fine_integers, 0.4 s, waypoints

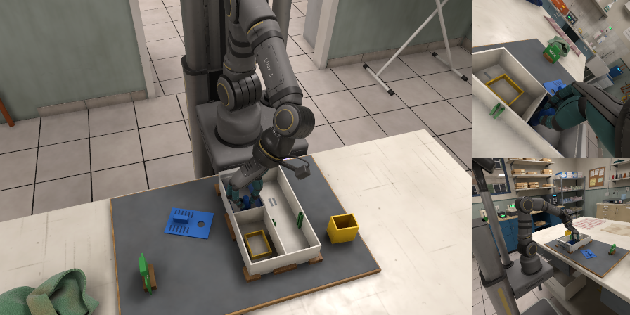R 405 -91 930, 3 4 -100, 0 -100 -4, 11, tips 12 26 105, 18 50 105, 3 50 105. Base. Camera 878 -263 1592, -66 21 -72, 29 96 1
40495,-9149,93016,-30966,26,-488,1100,1229,2648,10478,1805,5013,10504,299,5002,10505,0,0,0

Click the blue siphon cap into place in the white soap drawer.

40493,-9189,94840,-30964,22,-481,1811,1220,2349,10442,1805,5391,10510,299,5302,10405,-4,0,2
